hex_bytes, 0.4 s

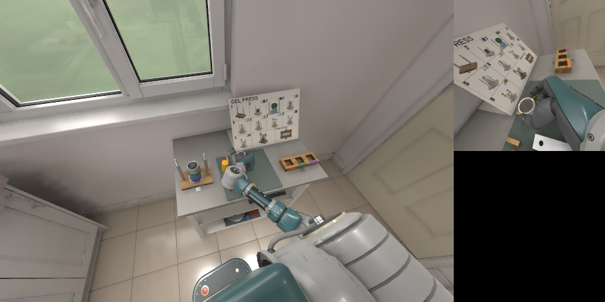R 78 648 496, -21 58 79, 97 1 25, 22, tips 15 20 124, 15 71 125, 6 44 67, -10 40 60, -21 40 54. Base. Head -26 51. Camera 736, 0 78 63, 100 0 0

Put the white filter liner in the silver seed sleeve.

9437FB714800800800EAB8008008008008008008008017D680180B7EB7FA8107E3800800800800800
